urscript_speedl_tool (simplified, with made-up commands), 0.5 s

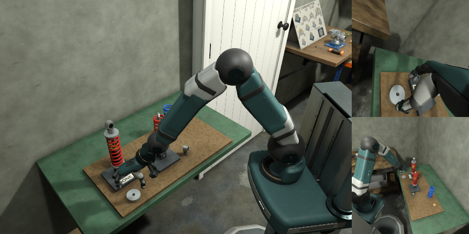R -188 842 691, 0 100 0, -100 0 7, 72, tips 15 4 125, 21 90 126, 4 90 125. Base. Camera 928, -1 60 80, 100 2 0

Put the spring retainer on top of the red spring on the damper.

speedl(in_tool([-0.001, 0.000, 0.014, 0.00, 0.00, 0.00]), a=5)
rq_move(65)
set_thumb([0.000, 0.000, 0.000])
set_index([0.000, 0.000, 0.000])
set_middle([0.000, 0.000, 0.000])
set_base([0.000, 0.000, 0.000])
